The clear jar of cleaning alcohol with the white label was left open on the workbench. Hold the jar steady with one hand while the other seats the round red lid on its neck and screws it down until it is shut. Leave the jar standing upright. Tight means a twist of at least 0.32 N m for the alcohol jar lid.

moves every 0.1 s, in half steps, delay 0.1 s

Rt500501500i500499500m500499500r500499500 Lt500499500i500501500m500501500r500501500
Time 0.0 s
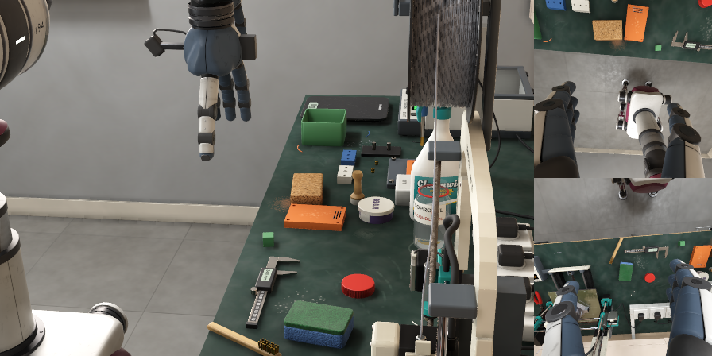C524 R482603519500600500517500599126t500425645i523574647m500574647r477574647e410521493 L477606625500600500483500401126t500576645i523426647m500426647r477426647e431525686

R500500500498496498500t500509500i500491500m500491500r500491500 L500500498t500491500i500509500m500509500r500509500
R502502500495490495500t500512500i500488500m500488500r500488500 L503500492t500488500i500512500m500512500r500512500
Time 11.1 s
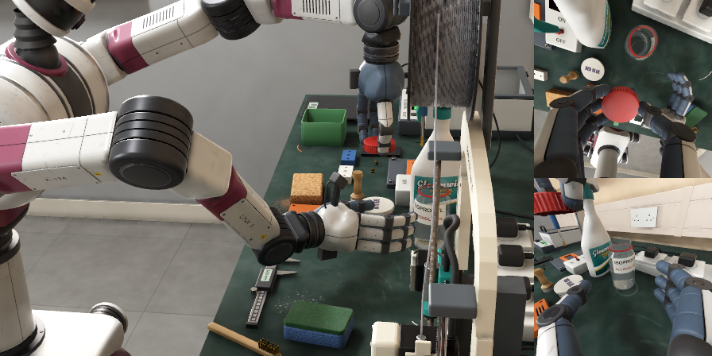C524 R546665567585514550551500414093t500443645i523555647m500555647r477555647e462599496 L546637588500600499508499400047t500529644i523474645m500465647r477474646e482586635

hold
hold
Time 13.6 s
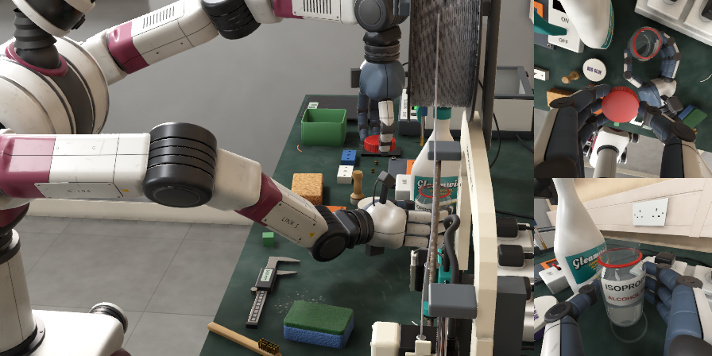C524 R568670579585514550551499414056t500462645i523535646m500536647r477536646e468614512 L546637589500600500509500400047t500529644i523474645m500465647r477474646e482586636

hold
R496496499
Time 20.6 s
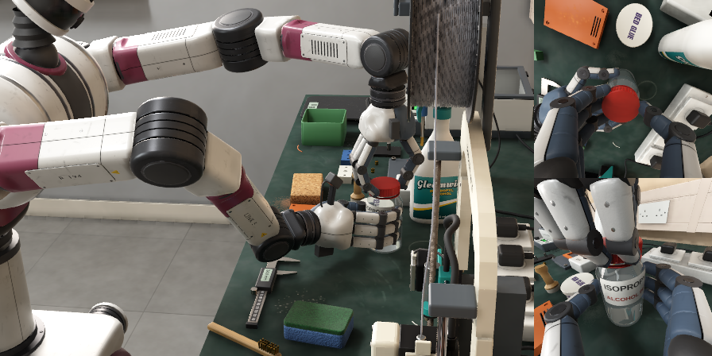C524 R546670580586514549549499413056t500461645i523535646m500535646r477535646e466603507 L548655581500600499599501516047t500530644i523474645m500466646r477475646e486602631

hold
hold
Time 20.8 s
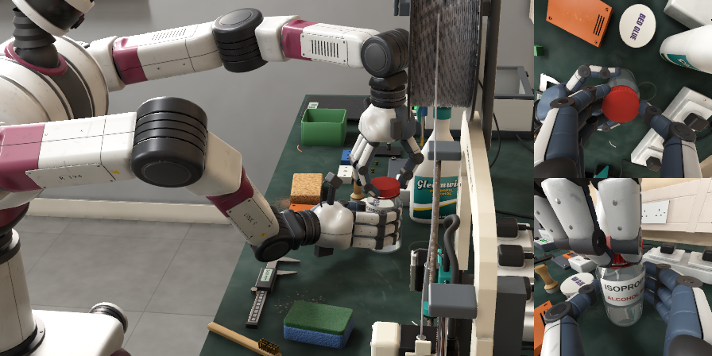C524 R546670580586514549549499413056t500461645i523535646m500535646r477535646e466603507 L548655581500600499598501518047t500530644i523474645m500466646r477474646e486601631

Lt500480494i500507499m500519496r500508498
Lt500493499i500502500m500506500r500503500
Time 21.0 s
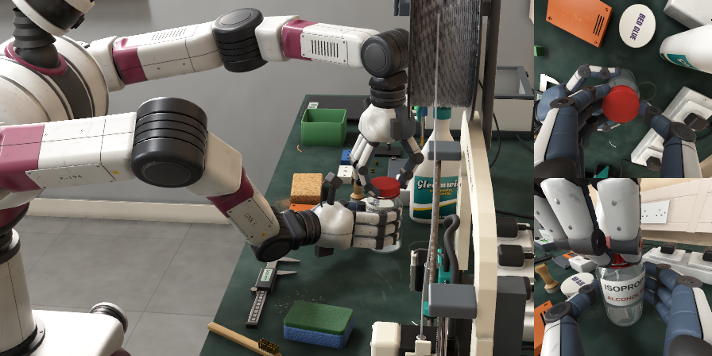C524 R546670580586514549550499413056t500461645i523535646m500535646r477535646e465603507 L548655581500600499598501518047t500530644i523474645m500465646r477474646e486601631

Lt500501500i500499500m500499500r500499500
Lt500502500i500498500m500498500r500498500
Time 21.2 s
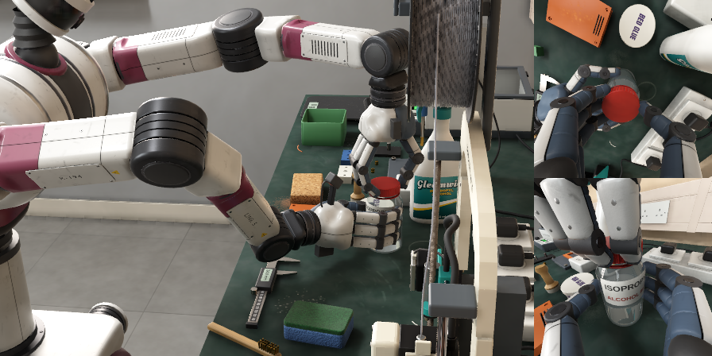C524 R546670580586514549550499413056t500461645i523535646m500535646r477535646e465603507 L548654581500600499598500518048t500530645i523474646m500465646r477474646e486601631

Lt500503500i500497500m500497500r500497500
Lt500503500i500496500m500496500r500496500
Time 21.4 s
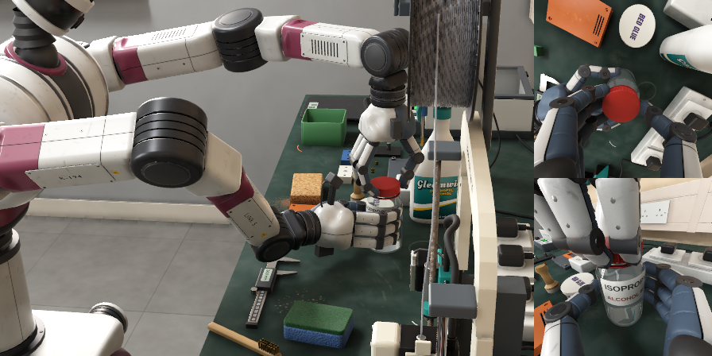C524 R546670580586514549550499413056t500461645i523535646m500535646r477535646e465603507 L548654581500600499598500518051t500532645i523473646m500464647r477473646e486601631

Lt500506500i500491500m500495500r500490500
Li500491501m500498500
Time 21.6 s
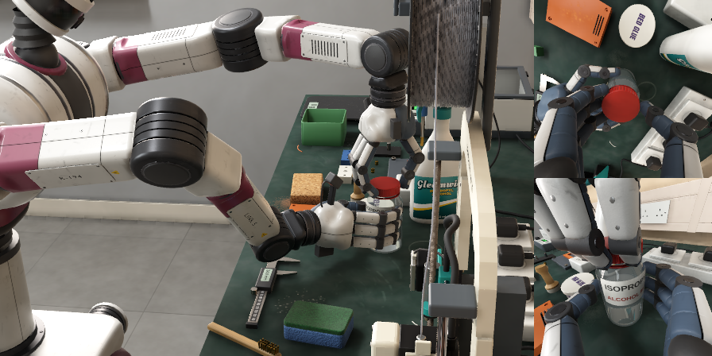C524 R546670580586514549550499413056t500461645i523535646m500535646r477535646e465603507 L548655581500600499598500518055t500534645i523470646m500461647r477470646e486601631

Li500494501m500501500r500494500
Lm500504500
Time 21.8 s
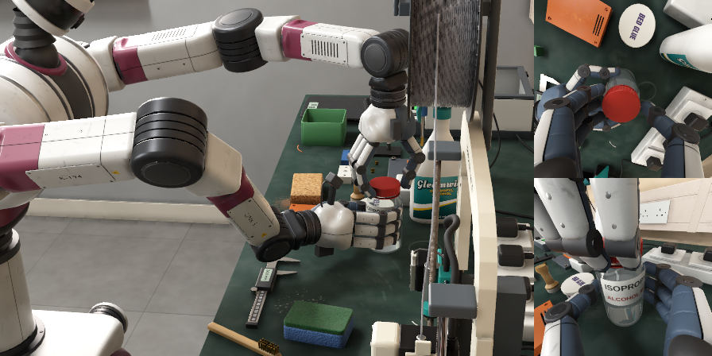C524 R546670580586514549550499413056t500461645i523535646m500535646r477535646e465603507 L548655581500600499598500518060t500536645i523465646m500459647r477465646e486601631

Lt500505500i500496500m500499500r500496500
L500492500t500512500i500489500m500491500r500489500
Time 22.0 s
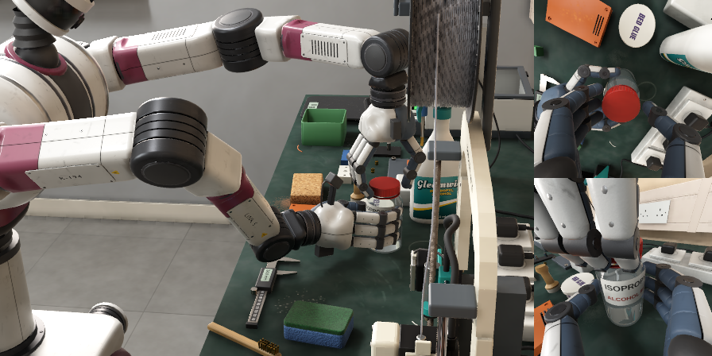C524 R546670580586514549550499413056t500461645i523535646m500535646r477535646e465603507 L548655581500600499598500518059t500538645i523463647m500461647r477463646e486601631

L500482502
L496464501
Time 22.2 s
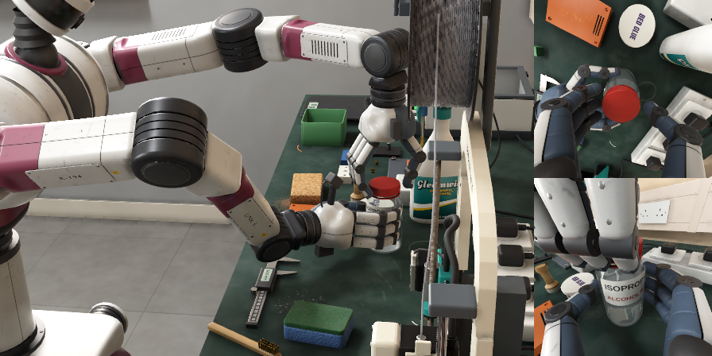C524 R546670580586514549550499413056t500461645i523535646m500535646r477535646e465603507 L548654581500600499598500518066t500542645i523459647m500459647r477459646e486601631

L491450504r500497500
R506496499 L484440507
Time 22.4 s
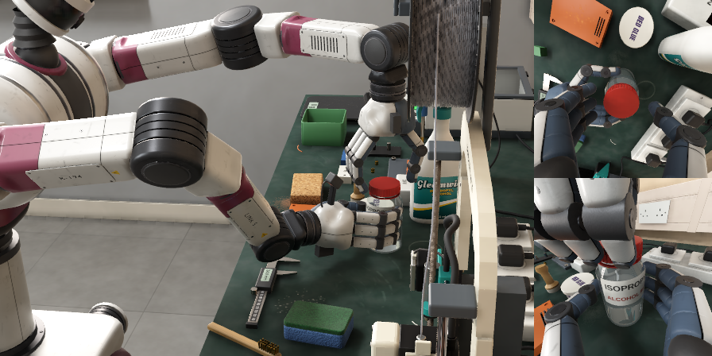C524 R546670580586514549550499413056t500461645i523535646m500535646r477535646e465603507 L548651582500600499598500518077t500548645i523453647m500453647r477453646e486599631

R514490501 L476440510
R533488500 L467444514
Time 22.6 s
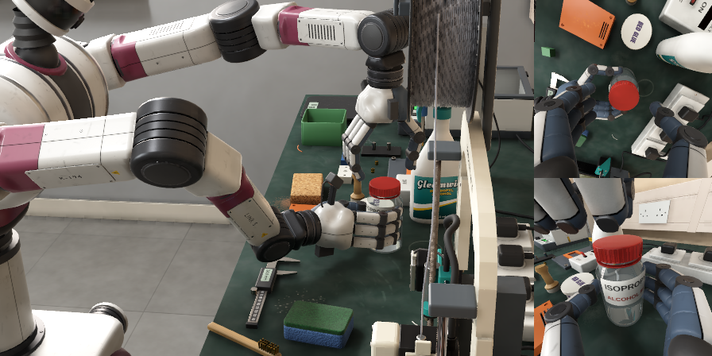C524 R546670580586514549550499413056t500461645i523535646m500535646r477535646e465603507 L546644582500600499598500518079t500549645i523453647m500452647r477452646e485596632

R549490499 L458452517
R564494497 L458464519
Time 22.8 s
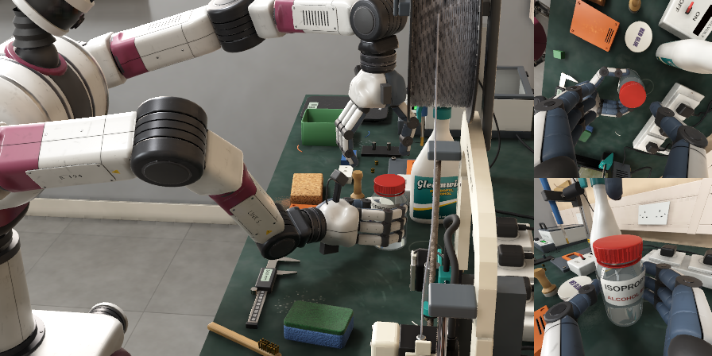C524 R551669580586514549550499413056t500461645i523535646m500535646r477535646e466604508 L542637584500600499598500518080t500549645i523452647m500452647r477452646e484590639

R570500497 L462476517
R562504497 L473486511
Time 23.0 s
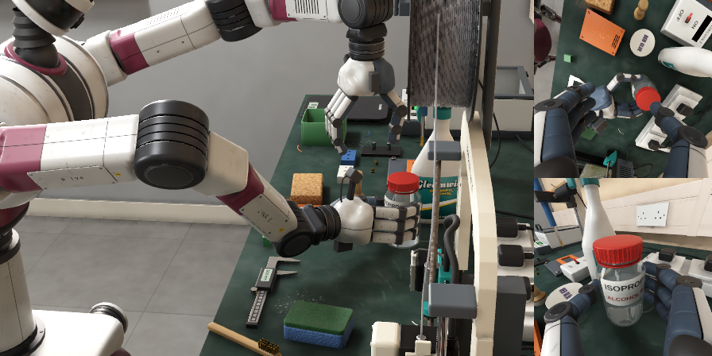C524 R556668580586514549550499413056t500461645i523535646m500535646r477535646e466606509 L539634585500600499598500518080t500549645i523452647m500452647r477452646e483588642

R549508499 L482492507
R531510498
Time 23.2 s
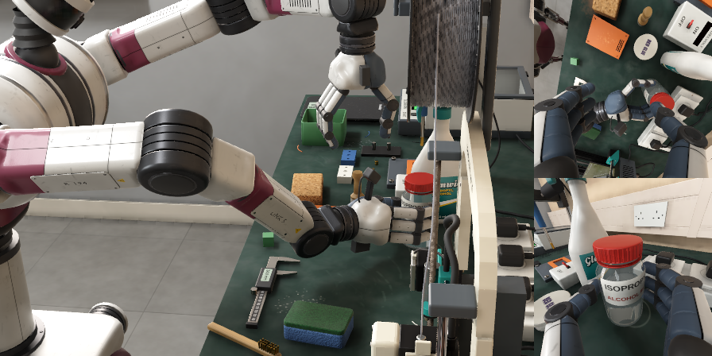C524 R563669579586514549550499413056t500461645i523535646m500535646r477535646e467609511 L535633587500600499598500518080t500549645i523452647m500452647r477452646e483587646

R516510499
R506506499
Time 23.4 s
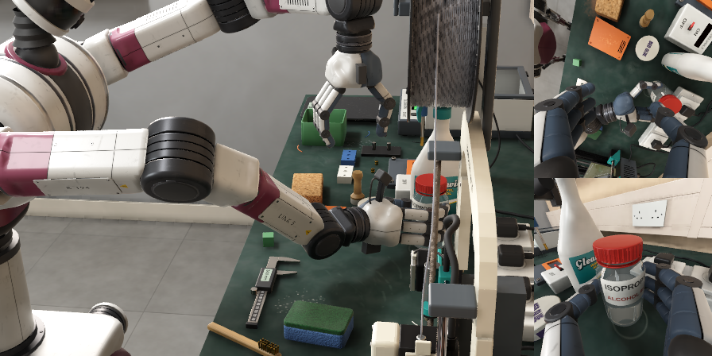C524 R567670579586514549550499413056t500461645i523535646m500535646r477535646e467612512 L534632587500600499598500518080t500549645i523452647m500452647r477452646e482586647

hold
R500500500 L500500500
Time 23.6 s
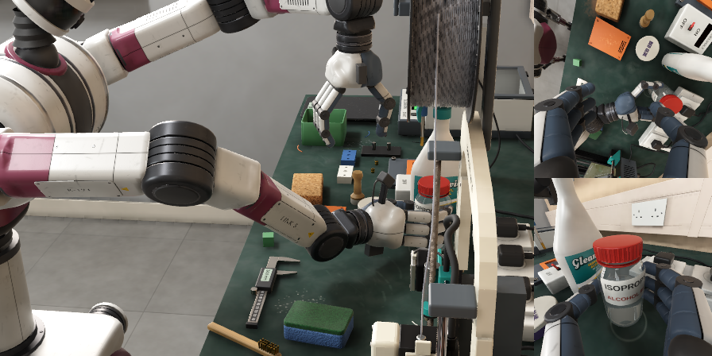C524 R568670579586514549550499413056t500461645i523535646m500535646r477535646e467613512 L534632587500600499598500518080t500549645i523452647m500452647r477452646e482586647

hold
hold
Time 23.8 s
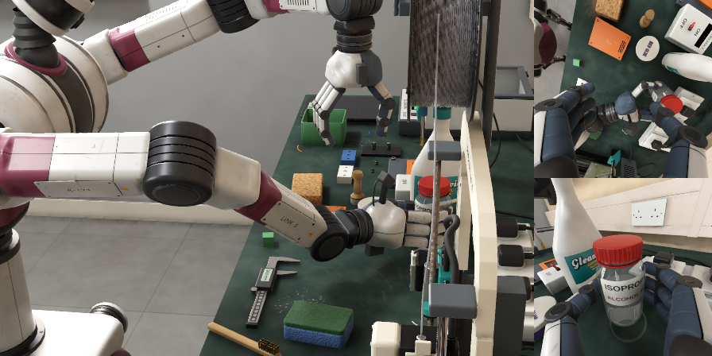C524 R568670579586514549550499413056t500461645i523535646m500535646r477535646e467613512 L534632587500600499598500518080t500549645i523452647m500452647r477452646e482586647

Rt500516497i500492499m500492499r500492499
Rt500501500i500499500m500499500r500499500
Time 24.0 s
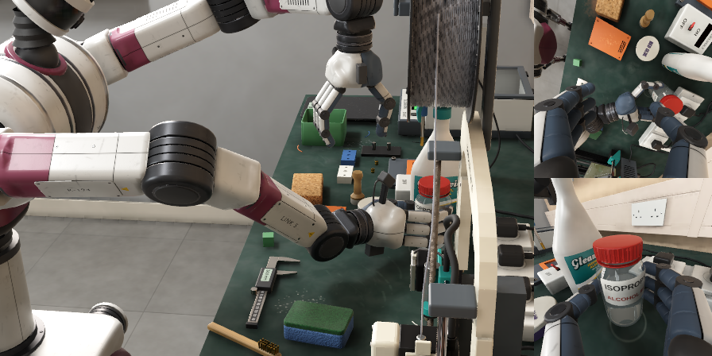C524 R568670579586514549550499413056t500461645i523535646m500535646r477535646e467613513 L534632587500600499598500518080t500549645i523452647m500452647r477452646e482586647

Rt500498500i500501500m500501500r500501500
Rt500498500i500503500m500503500r500503500
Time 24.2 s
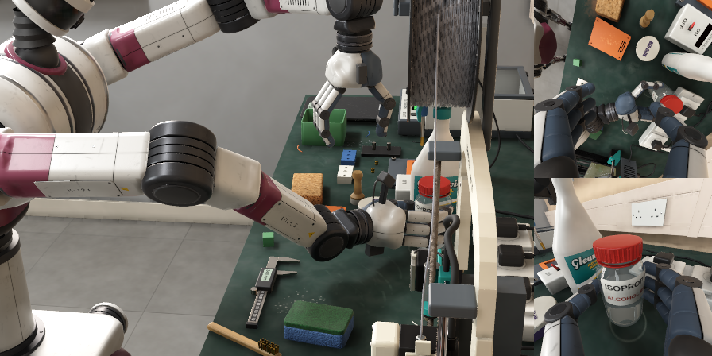C524 R568670579586514549550499413057t500460645i523535647m500536647r477536647e467613513 L534632587500600499598500518080t500549645i523452647m500452647r477452646e482586647

Rt500497500i500504500m500504500r500504500
Rt500495500i500508500m500507500r500507500
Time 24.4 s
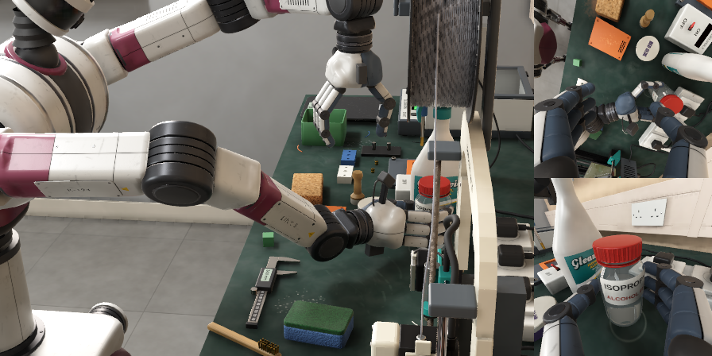C524 R568670579586514549550499413061t500458645i523537647m500537647r477537646e467613513 L534632587500600499598500518080t500549645i523452647m500452647r477452646e482586647

Ri500506500
Rt500497500
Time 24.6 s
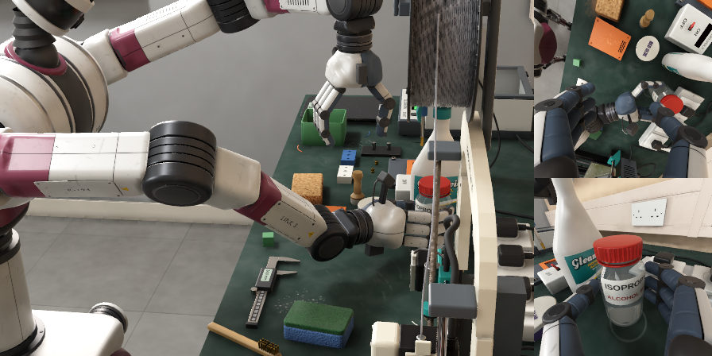C524 R568670579586514549550499413065t500457645i523540647m500540647r477540647e467613513 L534632587500600499598500518080t500549645i523452647m500452647r477452646e482586646

Rt500499500
hold
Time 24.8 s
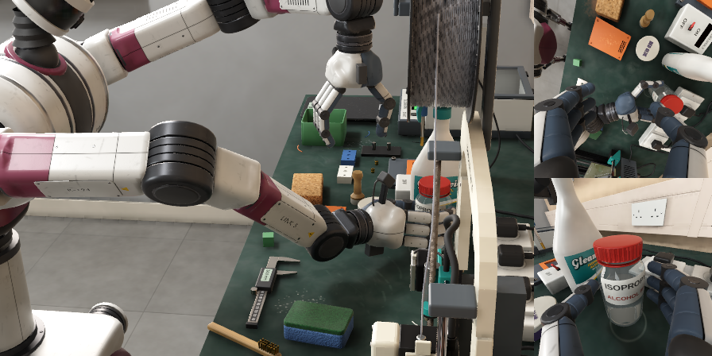C524 R568670579586514549550499413071t500454645i523543647m500543647r477543647e467613513 L534632587500600499598500518080t500549645i523452647m500452647r477452646e482586646

R496500497t500492500i500508500m500508500r500508500
R491500494i500509500
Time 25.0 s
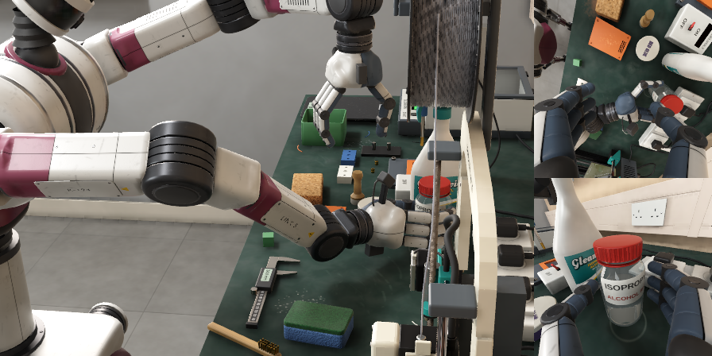C524 R567670579586514549550499413072t500454645i523544647m500544647r477544647e467613512 L534632587500600499598500518080t500549645i523452647m500452647r477452646e482586646

R481496490i500507500m500507500
R470492484r500503500
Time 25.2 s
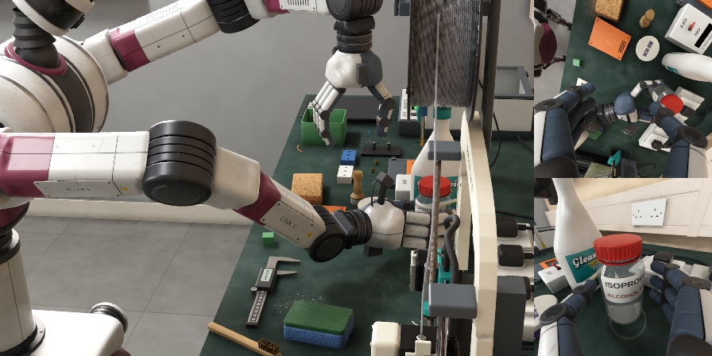C524 R567670579586514549550499413081t500450645i523549647m500549647r477549647e467613512 L534632587500600499598500518080t500549645i523452647m500452647r477452646e483586646

R458486476
R449480470
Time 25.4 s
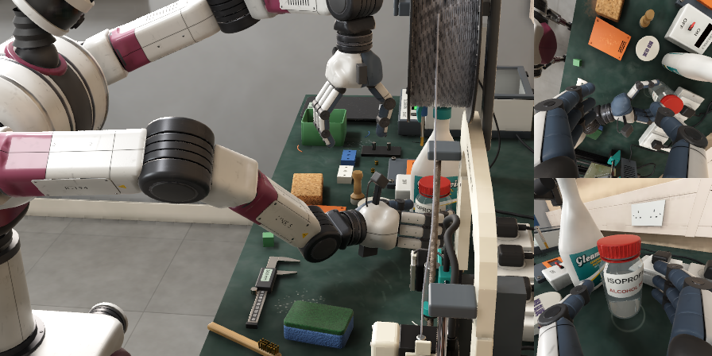C524 R564670577586514549550499413086t500447645i523551647m500551647r477551647e467610509 L534632587500600499598500518080t500549645i523452647m500452647r477452646e482586647

R443472465
R443466467
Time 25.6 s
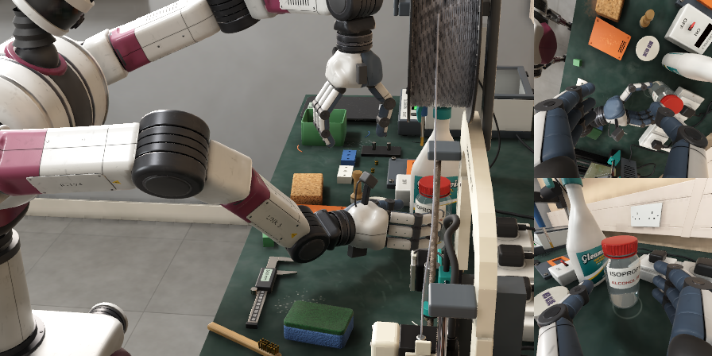C524 R558668574586514549550499413087t500447645i523552647m500552647r477552647e465606505 L534632587500600499598500518080t500549645i523452647m500452647r477452646e482586647

R451464471
R460468476
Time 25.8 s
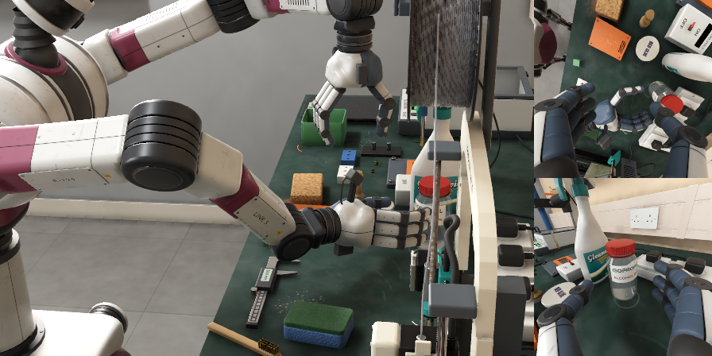C524 R552664570586514549550499413087t500447645i523552647m500552647r477552647e463601500 L534632587500600499598500518080t500549645i523452647m500452647r477452646e482586647

R470474484
R481482490
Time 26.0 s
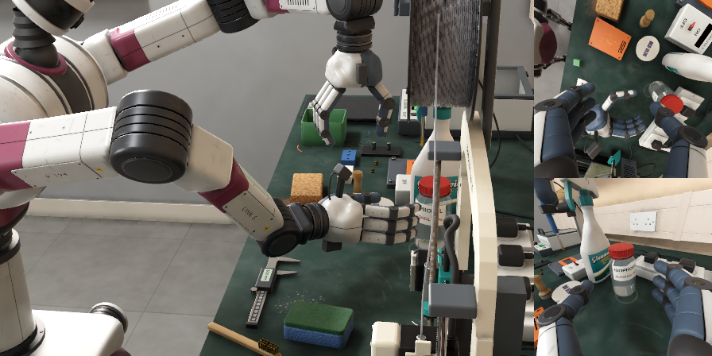C524 R548661568586514549550499413087t500447645i523552647m500552647r477552647e461596496 L534632587500600499598500518080t500549645i523452647m500452647r477452646e482586646

R491488494
hold
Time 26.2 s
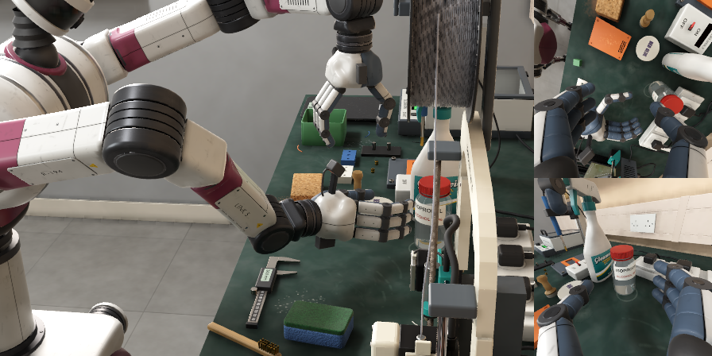C524 R545659567586514549550499413087t500447645i523552647m500552647r477552647e460594495 L534632587500600499598500518080t500549645i523452647m500452647r477452646e483586646

hold
hold
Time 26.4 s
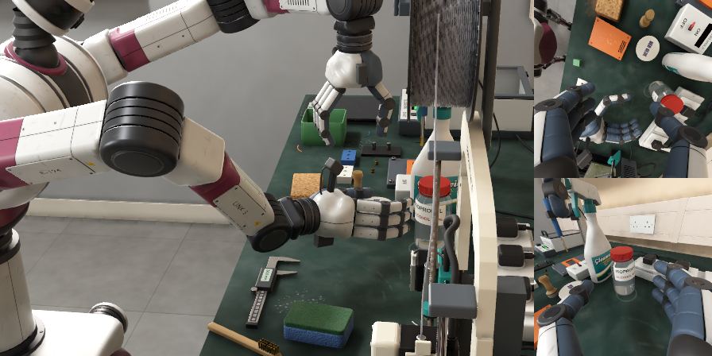C524 R545658566586514549550499413087t500447645i523552647m500552647r477552647e459594494 L534632587500600499598500518080t500549645i523452647m500452647r477452646e483586646

hold
hold
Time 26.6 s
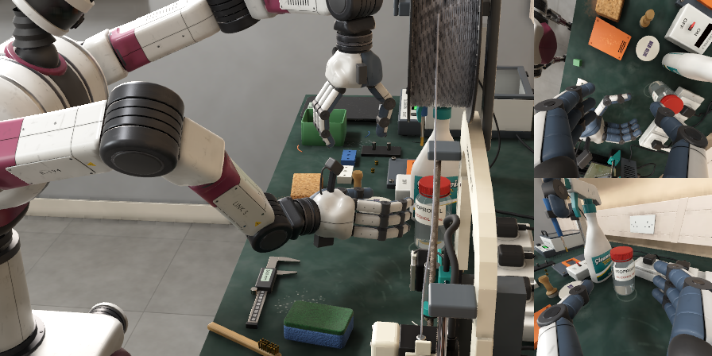C524 R545658566586514549550499413087t500447645i523552647m500552647r477552647e459594494 L534632587500600499598500518080t500549645i523452647m500452647r477452646e483586646

hold
hold
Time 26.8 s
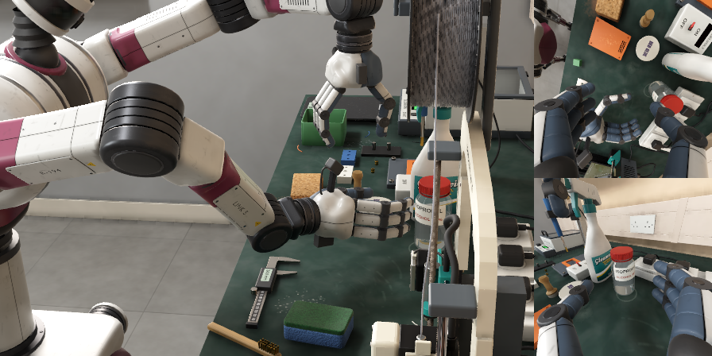C524 R545658566586514549550499413087t500447645i523552647m500552647r477552647e459594494 L534632587500600499598500518080t500549645i523452647m500452647r477452646e482586646

hold
hold
